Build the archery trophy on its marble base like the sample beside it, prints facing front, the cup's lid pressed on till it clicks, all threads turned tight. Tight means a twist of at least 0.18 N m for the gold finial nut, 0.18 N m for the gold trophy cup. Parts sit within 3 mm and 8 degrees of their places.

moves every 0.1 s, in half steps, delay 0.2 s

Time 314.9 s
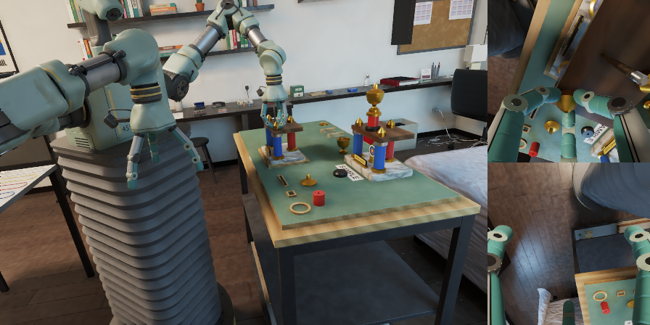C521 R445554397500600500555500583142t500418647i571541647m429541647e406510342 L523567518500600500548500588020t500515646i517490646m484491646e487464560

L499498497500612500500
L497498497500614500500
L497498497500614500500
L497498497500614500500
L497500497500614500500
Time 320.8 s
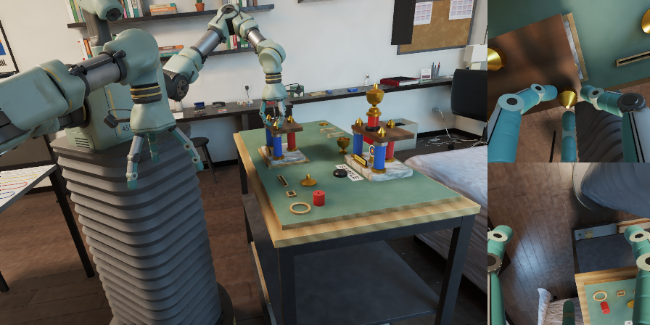C521 R445554397500600500555500583142t500418647i571541647m429541647e406510342 L522565517500600500553500415034t500525646i521487647m478487647e487468565

L497498501500360500500
L497496501500360500500
L497496501501360498500
L497496501501358498500
L496498500501358498500e500478472
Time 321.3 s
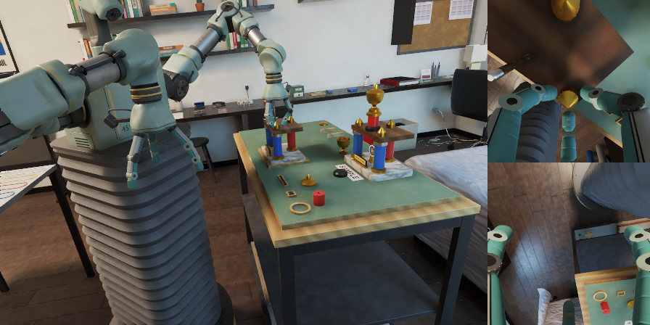C521 R445554397500600500555500583142t500418647i571541647m429541647e406510342 L522565517500600500600500500034t500525646i521487647m478487647e487465563

L496496500498358499500
L496498500498360499500e501490485
L496496500500360500500e503496492
L496498500500360500500
L496498500500358500500e507504498
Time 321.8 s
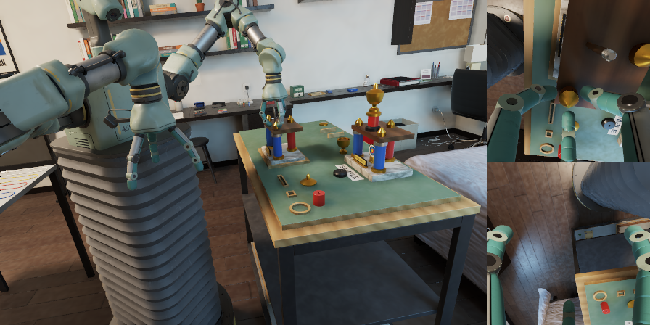C521 R445554397500600500555500583142t500418647i571541647m429541647e406510342 L522565517500600500561500579034t500525646i521487647m478487647e486462559

L497498501500358500500
L496498499500364500500
L497504501500400500500
L496510499500444500500
L496510499
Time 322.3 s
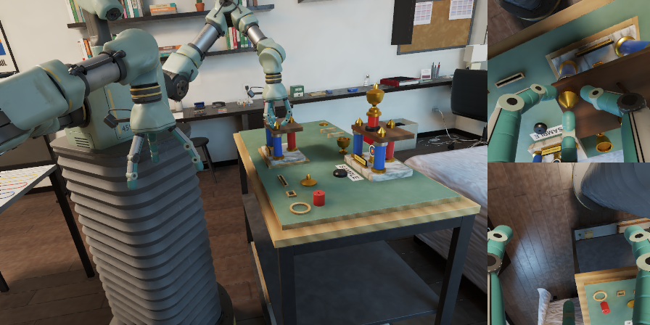C521 R445553397500600500555500583142t500418647i571541647m429541647e406510342 L522565517500600500459499591034t500525646i521487647m478487647e486461557

hold
L497500501
hold
hold
hold
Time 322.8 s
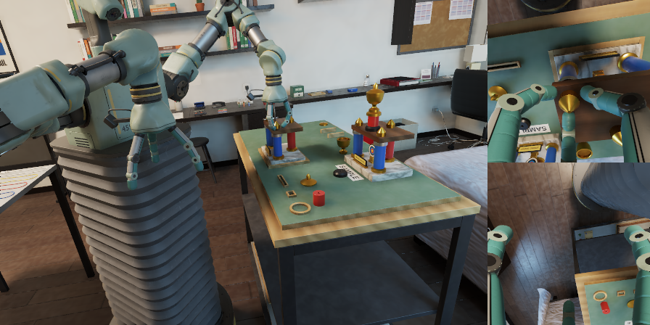C521 R445554397500600500555500583142t500418647i571541647m429541647e406510342 L522567517500600500452499587034t500525646i521487647m478487647e487461557

L498496499t500496501i495503500m504502500
L499496502
Lt500496500i495503499m504503500
L497496501501506498500t500494500i495504500m504503500
L498496499501544498500t500494500i499501500m504503500
L498496499500588500500t500495500m505502500
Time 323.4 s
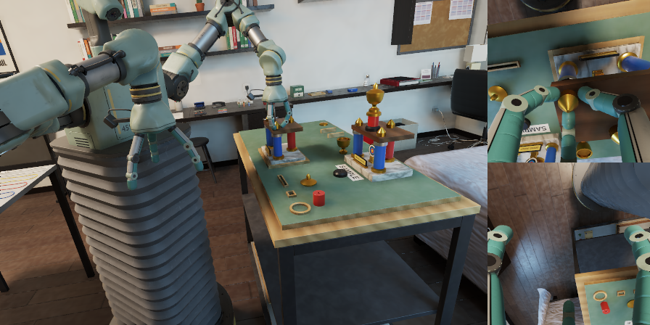C521 R445554397500600500555500583142t500418647i571541647m429541647e406510342 L522567517500600500452500588026t500521647i518489647m482490647e487461557

L497498501500624500500t500497498i494504497m505502498
L499498502500638500500t500491495i486509492m513505493
L498498499500640500500t500487493i481512489m518509489
L498496499500640500500t500486493i480513488m520509489
L498496499500640500500t500489495i483511491m516507492
